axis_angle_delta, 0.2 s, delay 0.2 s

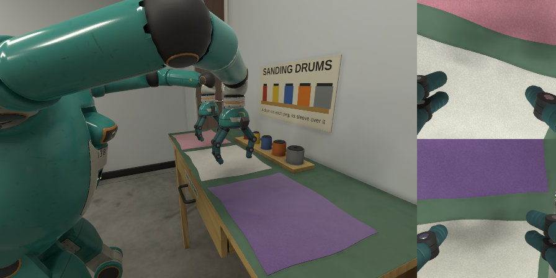R 527 -168 940, -1 -1 -100, -100 5 1, 80, tips 0 -49 145, 12 48 147, -12 48 147. L 553 122 931, 0 -1 -100, 98 20 0, 79, tips 0 49 145, 12 -48 146, -12 -47 147. Base. Camera 276 -668 1160, 31 91 -28, 94 -33 -5

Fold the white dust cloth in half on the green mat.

right position: 2.4 4.1 -3.6; rotation: 0.15 -0.12 0.98 2.7; gripper: 8.0; thumb: 0.0 0.0 0.0; index: 0.0 0.0 0.0; middle: 0.0 0.0 0.0
left position: 0.9 -1.6 -2.8; rotation: 0.04 0.00 -1.00 10.5; gripper: 8.0; thumb: 0.0 0.0 0.0; index: 0.0 0.0 0.0; middle: 0.0 0.0 0.0
base: 0.0 0.0 0.0
